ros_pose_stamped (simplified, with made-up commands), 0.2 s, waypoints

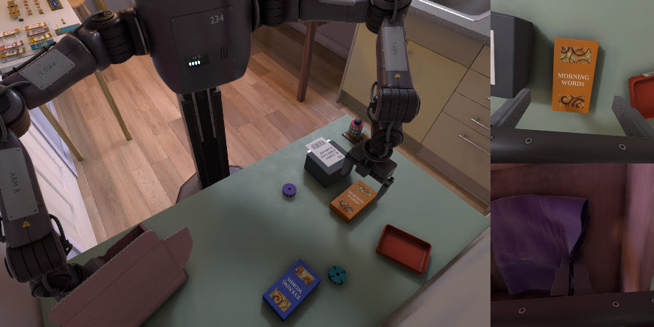R 494 -444 31, -8 17 -98, 41 -89 -19, 3. L 524 302 112, 0 0 -100, 96 27 0, 107. Base. Camera 847 -184 805, -59 23 -77, 40 92 -3
right_pose: {position: {x: 0.4944, y: -0.4441, z: 0.0312}, orientation: {x: -0.973, y: -0.212, z: 0.019, w: 0.092}}
right_gripper: {position: 0.0030}
left_pose: {position: {x: 0.5237, y: 0.3018, z: 0.1117}, orientation: {x: 0.606, y: 0.795, z: 0.000, w: 0.000}}
left_gripper: {position: 0.1075}
base: {forward: 0.0000, left: 0.0000, turn_left: 0.000}

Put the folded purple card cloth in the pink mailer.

right_pose: {position: {x: 0.4940, y: -0.4433, z: 0.0317}, orientation: {x: -0.973, y: -0.213, z: 0.020, w: 0.092}}
right_gripper: {position: 0.0000}
left_pose: {position: {x: 0.5235, y: 0.3019, z: 0.1117}, orientation: {x: 0.606, y: 0.795, z: -0.001, w: 0.001}}
